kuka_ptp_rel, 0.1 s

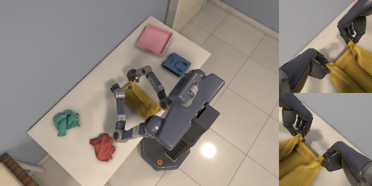R joints -52 33 65 86 -4 -69 -30, 550 -87 52, 0 14 -99, 96 26 4, 3, tips 16 33 125, 22 51 126, 4 52 126, -13 47 122, -28 49 109. L joints 35 46 -80 83 35 -53 28, 554 53 53, -1 -15 -99, -94 34 -4, 2, tips 16 -35 124, 22 -53 126, 4 -51 125, -13 -47 122, -28 -49 109. Torso joints 601. Base. Camera -60 551 1747, 25 -32 -91, -75 -66 2

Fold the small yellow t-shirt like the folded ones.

R: PTP_REL {A1 -0.93, A2 0.45, A3 1.21, A4 0.65, A5 -0.48, A6 -0.34, A7 -0.46}
R: GRIP(0.0)
L: PTP_REL {A1 0.54, A2 0.48, A3 -0.83, A4 0.90, A5 0.10, A6 -0.26, A7 0.82}
L: GRIP(0.0)
